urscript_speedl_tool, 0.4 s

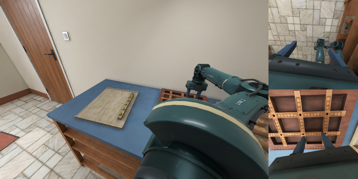R 412 382 551, 0 100 0, 98 0 -18, 53. L -378 321 -179, -1 100 0, 54 1 84, 110. Base. Head -57 30. Camera 469, 0 50 87, 100 0 0

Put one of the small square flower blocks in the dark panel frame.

speedl(in_tool([0.000, 0.000, 0.000, 0.00, 0.00, 0.00]), a=5) # right
rq_move(132) # right
speedl(in_tool([0.000, 0.000, 0.000, 0.00, 0.00, 0.00]), a=5) # left
rq_move(0) # left
set_base([-0.211, -0.039, -0.160])
set_head([0.00, 0.00])
